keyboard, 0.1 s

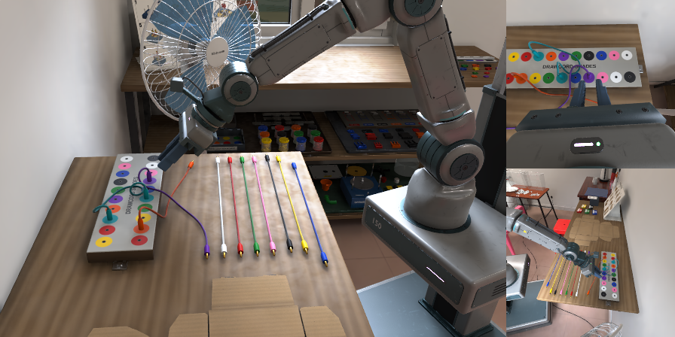R -171 476 849, -67 74 -7, -15 -5 99, 19. Camera 545, 1 50 87, 100 -2 0

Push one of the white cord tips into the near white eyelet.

> d10 r4 w10 i6 q6 l5
